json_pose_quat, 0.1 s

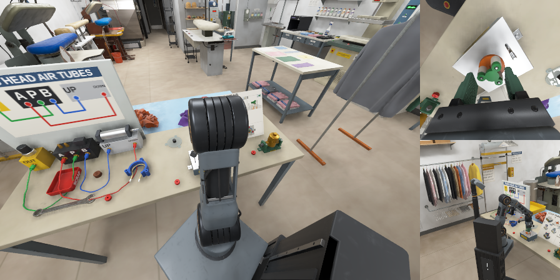R 327 -221 110, 0 -1 -100, 87 49 0, 54. Base. Head -48 45. Camera -6 106 665, 47 -52 -71, -74 -67 0
{"arm": {"position": [0.327, -0.221, 0.110], "rotation": [0.003, 0.504, 0.864, -0.001], "gripper": 0.054}, "base": [0.000, 0.000, 0.000], "head": [-0.839, 0.790]}

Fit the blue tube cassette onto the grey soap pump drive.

{"arm": {"position": [0.343, -0.204, 0.137], "rotation": [0.003, 0.485, 0.875, -0.001]}, "head": [-0.837, 0.790]}
